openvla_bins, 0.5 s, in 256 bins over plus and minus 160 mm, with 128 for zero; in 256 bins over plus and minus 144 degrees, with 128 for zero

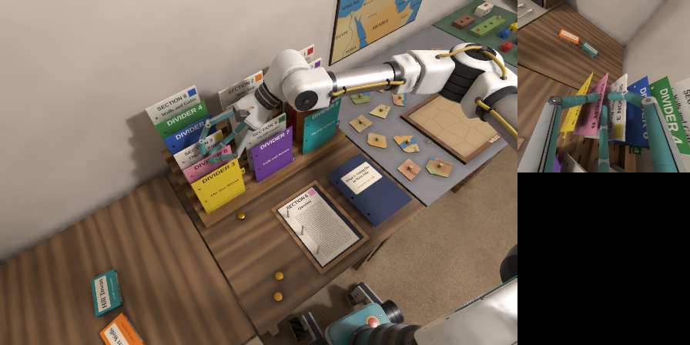R -128 -47 752, -68 58 45, -42 -81 41, 20, tips 0 -16 200, 14 8 199, -14 8 200. Base. Camera 1607, -9 -54 -84

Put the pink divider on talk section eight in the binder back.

128 132 134 128 128 128 8 128 134 129 123 125 128 134 124 128 128 128 128
